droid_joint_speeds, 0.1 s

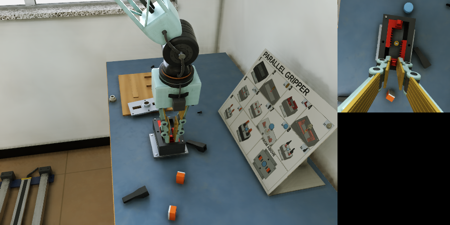R joints -8 38 104 16 37 -94, 781 169 95, 0 17 -99, 100 -1 0, 17. Torso joints 22. Camera 628 -513 710, 16 78 -60, 98 -20 1

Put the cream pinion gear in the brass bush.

[0.01, -0.09, -0.01, -0.03, 0.09, 0.03, 0.86, 0.001]
